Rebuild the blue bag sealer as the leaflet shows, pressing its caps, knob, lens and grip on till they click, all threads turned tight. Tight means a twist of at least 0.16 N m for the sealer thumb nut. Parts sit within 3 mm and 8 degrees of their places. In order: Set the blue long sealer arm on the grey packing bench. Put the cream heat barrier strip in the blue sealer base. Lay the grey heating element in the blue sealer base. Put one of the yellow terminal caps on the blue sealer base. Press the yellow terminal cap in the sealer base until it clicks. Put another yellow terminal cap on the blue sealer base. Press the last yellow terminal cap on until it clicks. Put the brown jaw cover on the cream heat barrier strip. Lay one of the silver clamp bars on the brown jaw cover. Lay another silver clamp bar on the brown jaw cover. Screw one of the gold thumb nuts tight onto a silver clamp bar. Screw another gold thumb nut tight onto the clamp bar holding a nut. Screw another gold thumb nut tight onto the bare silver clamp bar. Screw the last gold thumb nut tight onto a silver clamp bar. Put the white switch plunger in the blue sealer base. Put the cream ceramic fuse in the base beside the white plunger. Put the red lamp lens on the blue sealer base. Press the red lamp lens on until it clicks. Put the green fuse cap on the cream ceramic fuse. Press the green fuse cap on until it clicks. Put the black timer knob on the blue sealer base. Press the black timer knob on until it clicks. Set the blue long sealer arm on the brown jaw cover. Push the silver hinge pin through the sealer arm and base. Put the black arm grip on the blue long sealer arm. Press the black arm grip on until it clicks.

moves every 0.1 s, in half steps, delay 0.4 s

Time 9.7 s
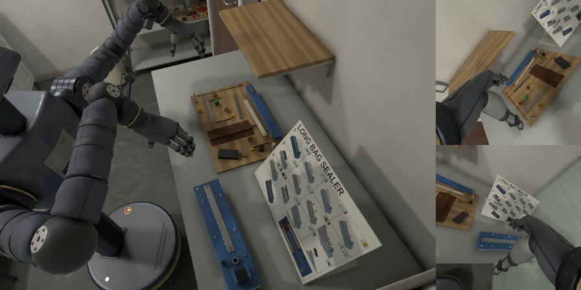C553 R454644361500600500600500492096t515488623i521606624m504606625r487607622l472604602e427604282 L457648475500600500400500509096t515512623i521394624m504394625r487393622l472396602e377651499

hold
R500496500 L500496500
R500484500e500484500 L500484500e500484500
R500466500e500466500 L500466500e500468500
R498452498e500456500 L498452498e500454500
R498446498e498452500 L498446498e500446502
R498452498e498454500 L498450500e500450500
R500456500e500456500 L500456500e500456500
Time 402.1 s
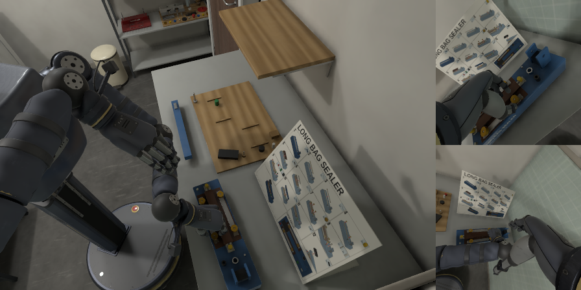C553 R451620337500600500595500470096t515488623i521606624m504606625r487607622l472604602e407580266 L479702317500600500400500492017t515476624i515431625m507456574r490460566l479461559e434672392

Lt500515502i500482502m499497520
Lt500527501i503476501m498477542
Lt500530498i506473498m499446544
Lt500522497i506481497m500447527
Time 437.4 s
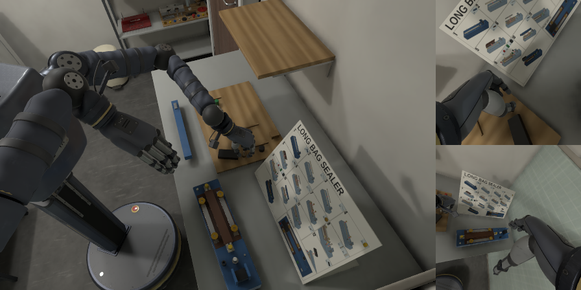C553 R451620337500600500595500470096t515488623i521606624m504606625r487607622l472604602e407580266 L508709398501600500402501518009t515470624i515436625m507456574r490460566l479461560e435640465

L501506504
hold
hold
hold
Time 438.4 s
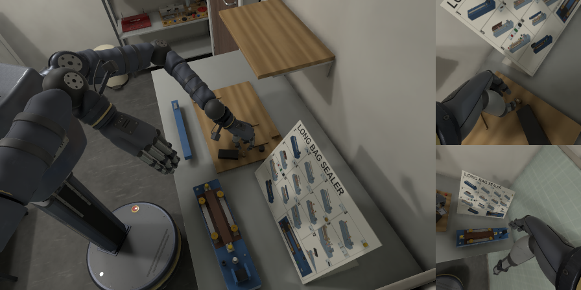C553 R451620337500600500595500470096t515488623i521606624m504606625r487607622l472604602e407580266 L508713405500600500402500517009t515470624i515436625m507456574r490460566l479461560e433640468

L500514500
hold
hold
hold
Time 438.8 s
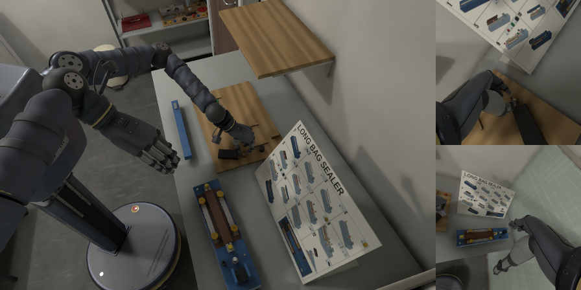C553 R451620337500600500595500470096t515488623i521606624m504606625r487607622l472604602e407580266 L508718405499600500401499517008t515469624i515436625m507456574r490460566l479461560e433642466

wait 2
L500500500t500495500i500505500
L500500500500502498500
Lt501495500i501506500
Lt501495500i501506500
Lt500495500i501505500
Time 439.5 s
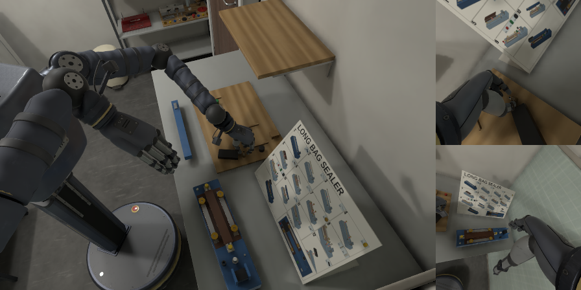C553 R451620337500600500595500470096t515488623i521606624m504606625r487607622l472604602e407580266 L508719405500600500401500517007t515469624i515437626m507456574r490460566l479461560e433643466

Lt500495500i501506500
Lt500497499i500504499
Lt501494497i501508496m500500498r500500497l500500498
Lt501493497m500500497
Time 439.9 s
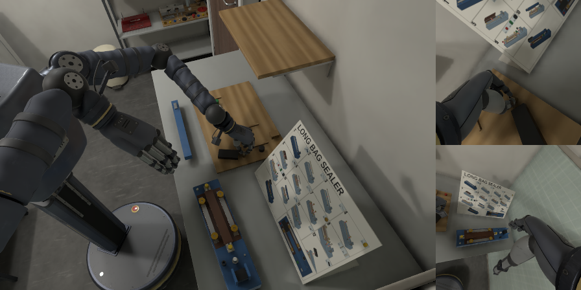C553 R451620337500600500595500470096t515488623i521606624m504606625r487607622l472604602e407580266 L508719405500600500402500518000t515463625i516444626m507456574r490460566l479461560e433643466

Lt501490497i501509497m500500497r500500497l501500497
L500500500i501508498m500500497r500500497
Lt501491498m500500497r500500497l501500497
L500498500
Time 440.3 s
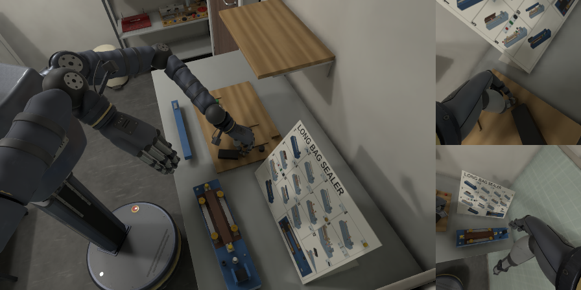C553 R451620337500600500595500470096t515488623i521606624m504606625r487607622l472604602e407580266 L508719405500600500402500518000t515463624i516446625m507456572r490460564l479461558e433643466

L500488500t501492498m500500497r500500497l500500498
L500476498
L498462489i502509497m500500497r500499498l500499499
L495454474500502500500
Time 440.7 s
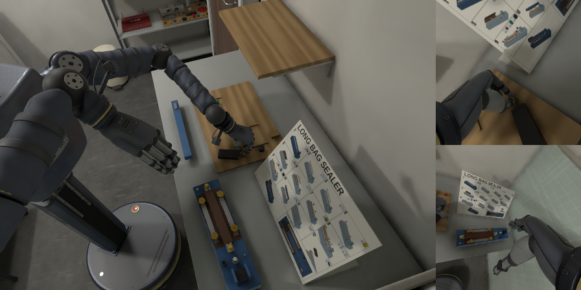C553 R451620337500600500595500470096t515488623i521606624m504606625r487607622l472604602e407580266 L508719405500600500402500518000t515462624i516445626m507456568r490460561l480461555e433643466

L491456449500504500500
L488460422500506498500r499499499l500499499e526498473
L486468405500508498500t501494498i500507498
L485472401500508498500t501495498i500506498m500500501r500499500l500499500
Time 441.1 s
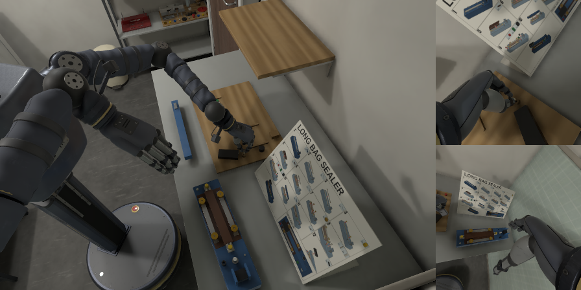C553 R451620337500600500595500470096t515488623i521606624m504606625r487607622l472604602e407580266 L508712403500600500402500518000t515462625i517445626m507456565r490459559l479460553e433641467

L483476398500508498500m500500502r500500501l500500501
L481478398498508498500r500500502l500500502
L479480395498508500500m500500502e534512436
L481480396500508500500e536506430
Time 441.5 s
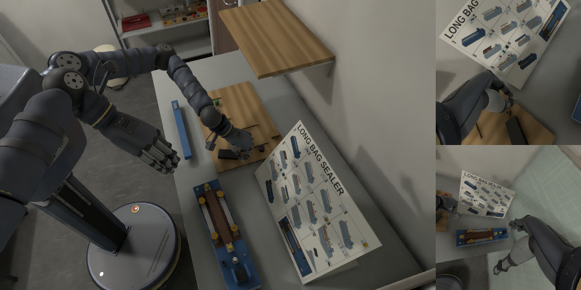C553 R451620337500600500595500470096t515488623i521606624m504606625r487607622l472604602e407580266 L505705384502600500403502523000t515462625i516445626m507456565r490458558l478459553e439642459

L483482396500508500500
L481482398500508500500
L481484398498508498500
L481484398498506498500
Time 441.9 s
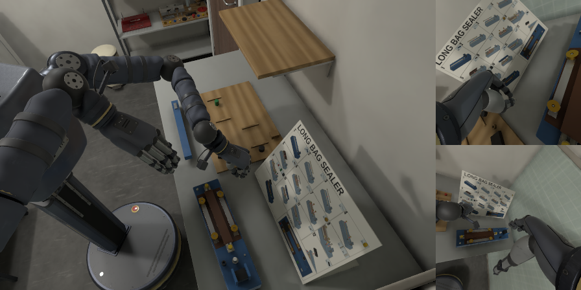C553 R451620337500600500595500470096t515488623i521606624m504606625r487607622l472604602e407580266 L501700362503600499404503529000t515462624i516445626m507456567r490458560l478459554e446645445

L479484397500506500500e519500412
L479486397500506500500e515494411
L477490397500506500500e509496410
L477492397500506500500
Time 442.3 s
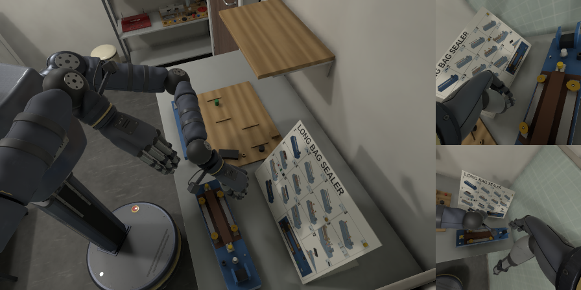C553 R451620337500600500595500470096t515488623i521606624m504606625r487607622l472604602e407580266 L497697340503600499406503534000t515462624i516445626m507456568r490458560l478459555e451648428

L477496399500506500500
L478500403500506500500
L479506418500506502500
L481512435500504502500
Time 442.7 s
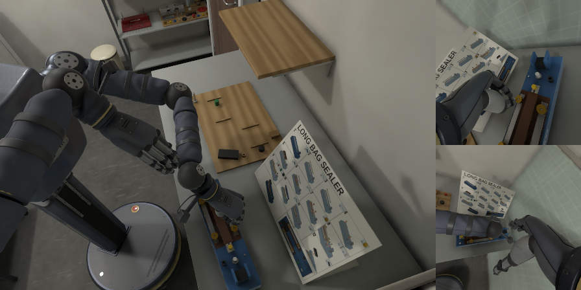C553 R451620337500600500595500470096t515488623i521606624m504606625r487607622l472604602e407580266 L493695321503600499407503538000t515462624i516445626m507456568r490458560l478459555e453647413

L487518456502502502500e488498452
L491522476e492498472
L498514491500500502500e496500489
hold
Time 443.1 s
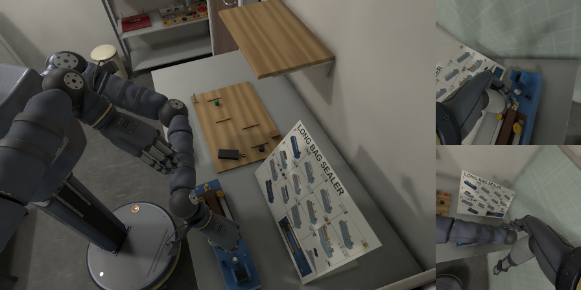C553 R451620337500600500595500470096t515488623i521606624m504606625r487607622l472604602e407580266 L488696300501600500409501542000t515462624i516445626m507456568r490458560l478459555e451647391

L500498500
hold
hold
hold
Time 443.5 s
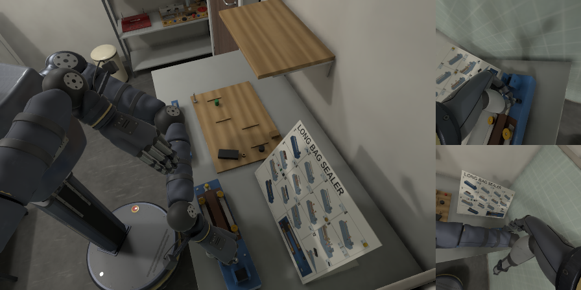C553 R451620337500600500595500470096t515488623i521606624m504606625r487607622l472604602e407580266 L487699297500600500409500542000t515462624i516445626m507456568r490458560l478459555e449647387

Le494514499
Le482536496
Le471552492
Le464556488
Le463552484
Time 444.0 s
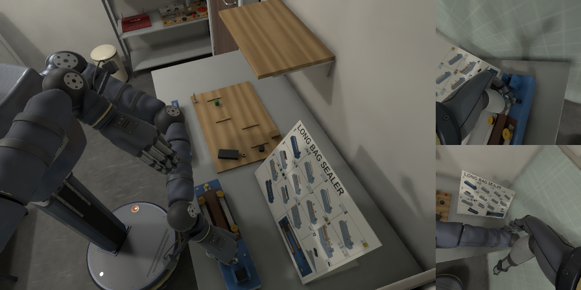C553 R451620337500600500595500470096t515488623i521606624m504606625r487607622l472604602e407580266 L487698297500600500409500542000t515462624i516445626m507456568r490458560l478459555e449648387

Le459548481
Le458544479
Le454540474
Li501507498e453536471
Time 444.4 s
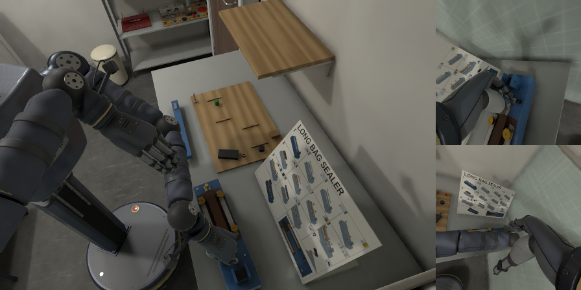C553 R451620337500600500595500470096t515488623i521606624m504606625r487607622l472604602e407580266 L487698297499600500409499542000t515462624i516445626m507456568r490458560l478459555e442659385

Le451532469
Le455524470
hold
hold
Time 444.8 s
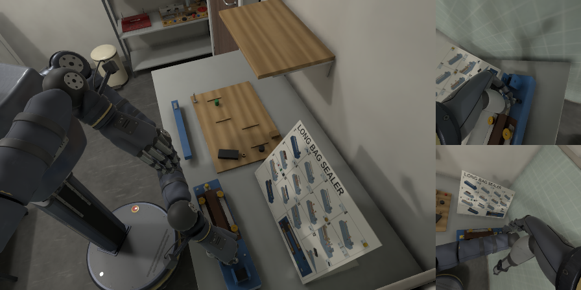C553 R451620337500600500595500470096t515488623i521606624m504606625r487607622l472604602e407580266 L487699297499600500409499542000t515462624i516445626m507456568r490458560l478459555e433668380

hold
hold
hold
hold
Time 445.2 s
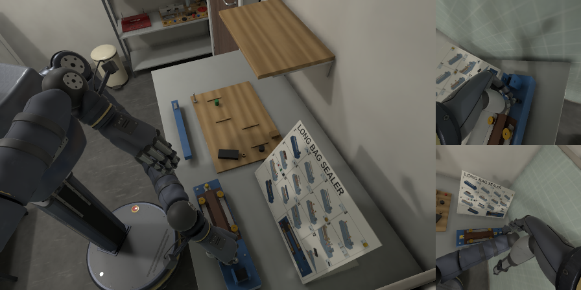C553 R450620337500600500595500470096t515488623i521606624m504606625r487607622l472604602e407580266 L486699297500600500409500542000t515462624i516446626m507456568r490458560l478459555e427671376

L500500500
L500504500
L500508500
L500510502e509500508
L500510500e514496513
L500508500e512496511
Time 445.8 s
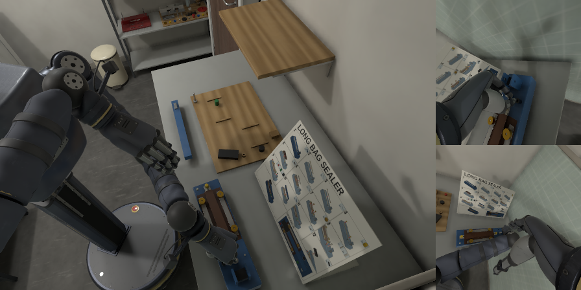C553 R451620337500600500595500470096t515488623i521606624m504606625r487607622l472604602e407580266 L487699297500600500409500542000t515462624i516446626m507456568r490458560l478459555e427671376

L500508500e509496508
L500510500e509496508
L500510500e509496508
L500510502e509496508
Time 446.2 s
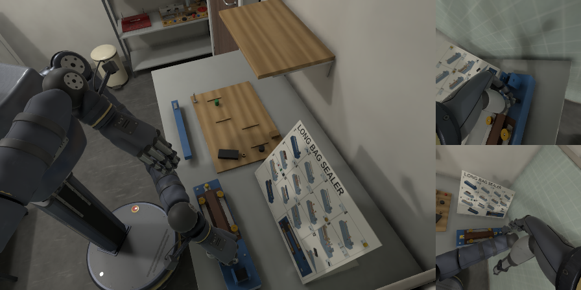C553 R451620337500600500595500470096t515488623i521606624m504606625r487607622l472604602e407580266 L487701297500600500409500542000t515462624i516446626m507456568r490458560l478459555e429670378

L500510502e509496508
L500510500e509496508
L500508500e509496506
L500504500e505498503
